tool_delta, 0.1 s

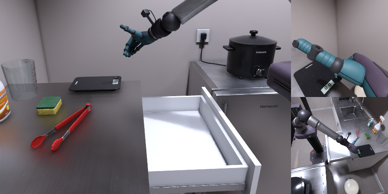R -82 271 1102, -59 78 -21, -45 -9 89, 26, tips 123 19 42, 21 56 126, 4 65 126, -12 73 122, -28 89 109. Camera 414, 0 40 92, 100 1 0

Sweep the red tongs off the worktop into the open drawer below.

R629416616499504468501t500499500i500500500m500500500r500500500l500500500
